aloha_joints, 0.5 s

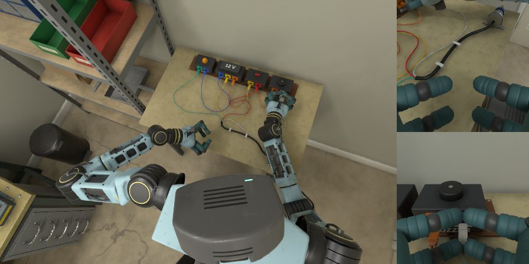R joints 12 -1 -34 88 -49 -44 148, 612 -55 50, 95 -4 -31, -4 -100 0, 0, tips 19 -7 109, 19 8 109, -19 8 108, -19 -8 108. L joints -60 64 25 140 97 -34 33, 317 171 83, 35 -74 -57, -90 -43 0, 18, tips 19 17 109, 19 -17 109, -19 -17 109, -19 17 109. Torso joints 680. Base. Camera 94 19 983, 25 22 -94, 34 -93 -13
[-1.048, 1.119, 0.434, 2.448, 1.687, -0.599, 0.584, 0.16, 0.019, 0.017, 0.109, 0.019, -0.017, 0.109, -0.019, -0.017, 0.109, -0.019, 0.017, 0.109, 0.203, -0.014, -0.593, 1.530, -0.850, -0.774, 2.579, 0.00, 0.019, -0.007, 0.109, 0.019, 0.008, 0.109, -0.019, 0.008, 0.108, -0.019, -0.008, 0.108, 0.680, 0.000, 0.000, 0.000]

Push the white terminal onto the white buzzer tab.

[-1.048, 1.118, 0.433, 2.447, 1.688, -0.598, 0.582, 0.16, 0.019, 0.017, 0.109, 0.019, -0.017, 0.109, -0.019, -0.016, 0.109, -0.019, 0.017, 0.109, 0.219, -0.024, -0.584, 1.702, -0.551, -1.055, 2.297, 0.27, 0.019, -0.022, 0.110, 0.019, 0.023, 0.110, -0.019, 0.022, 0.109, -0.019, -0.022, 0.109, 0.681, 0.000, 0.000, 0.000]
